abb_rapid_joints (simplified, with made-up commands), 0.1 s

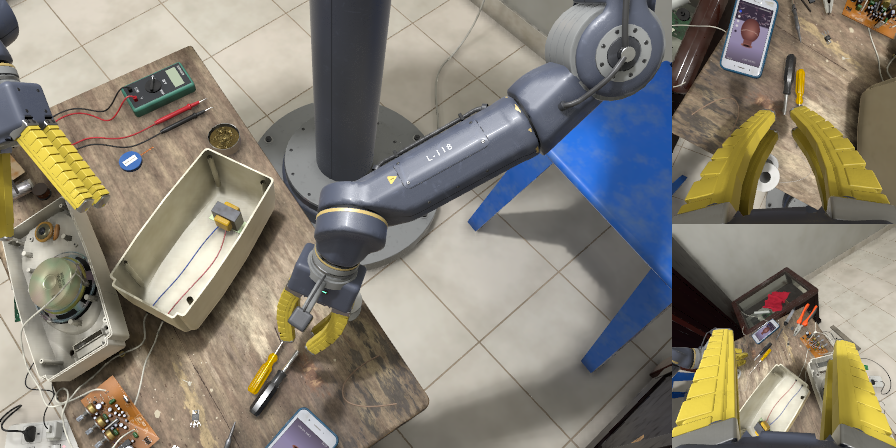R joints 22 54 -47 111 37 -32 -119, 606 -261 346, 74 45 -50, 28 -88 -38, 110. L joints 41 16 -81 70 41 -53 -107, 610 24 83, 42 -22 -88, -21 -97 15, 18. Camera 844 107 946, -44 -7 -89, -16 99 1
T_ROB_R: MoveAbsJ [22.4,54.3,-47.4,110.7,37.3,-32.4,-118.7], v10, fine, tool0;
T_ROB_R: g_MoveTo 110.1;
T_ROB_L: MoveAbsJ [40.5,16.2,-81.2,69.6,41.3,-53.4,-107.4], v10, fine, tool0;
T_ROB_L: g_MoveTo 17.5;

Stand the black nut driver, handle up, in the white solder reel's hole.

T_ROB_R: MoveAbsJ [22.4,54.4,-47.4,110.6,37.4,-32.3,-118.8], v10, fine, tool0;
T_ROB_L: MoveAbsJ [42.1,14.3,-86.3,65.7,37.2,-49.2,-116.6], v300, fine, tool0;
T_ROB_L: g_MoveTo 16.3;
